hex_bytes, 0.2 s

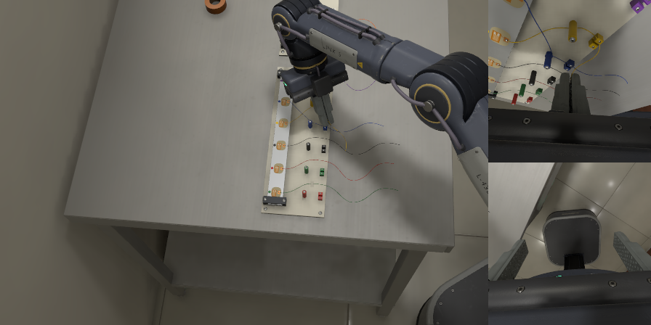R 375 833 604, 0 100 0, 88 0 48, 110. L 43 1008 549, 21 87 -45, 92 -1 40, 1. Camera 1898, -11 90 41, 99 12 0

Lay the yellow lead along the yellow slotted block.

7FE7FB7FF80080080000083E8DD8886C68F2600F4A
